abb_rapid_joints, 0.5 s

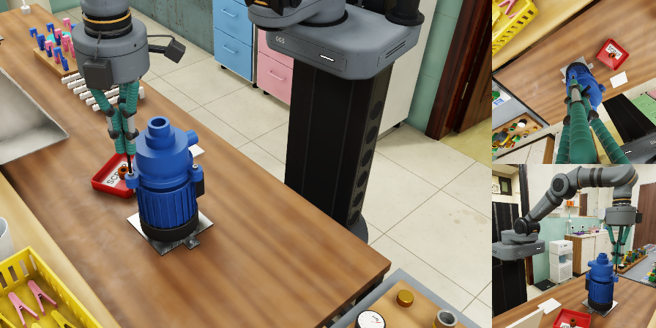R joints 2 -12 45 51 -31 100 -26, 677 69 223, 2 -1 -100, 9 -100 1, 4. Torso joints 751. Base. Camera 1048 639 732, -58 -50 -64, -66 75 1
MoveAbsJ [2.0,-11.5,44.9,51.1,-31.5,100.2,-26.2], vmax, fine, tool0;
g_MoveTo 3.9;
Set_torso [751.0];
Set_base [0.0,0.0,0.0];

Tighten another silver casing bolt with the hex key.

MoveAbsJ [-4.4,-2.6,44.9,51.8,-30.4,99.5,39.4], vmax, fine, tool0;
g_MoveTo 0.0;
Set_base [0.0,-0.1,0.0];
